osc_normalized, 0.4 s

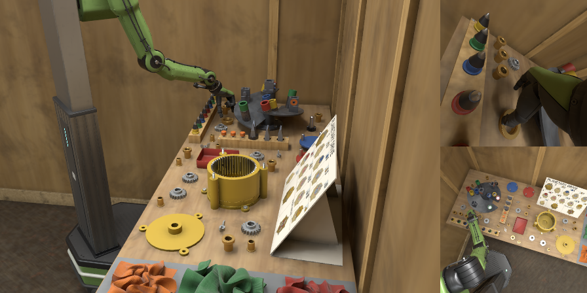R 546 -181 39, 5 -22 -97, 97 26 -1, 47, tips 15 4 124, 16 89 125, 6 44 74, -10 40 66. Base. Camera -526 -1762 782, 49 75 -44, 83 -55 -2

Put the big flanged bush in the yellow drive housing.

[-0.137, -0.180, -0.039, -0.078, -0.026, 0.013, 0.02, 0.000, 0.000, 0.000, 0.000, 0.000, 0.000, 0.000, 0.000, 0.000, 0.000, 0.000, 0.000, 0.000, 0.000, 0.000]
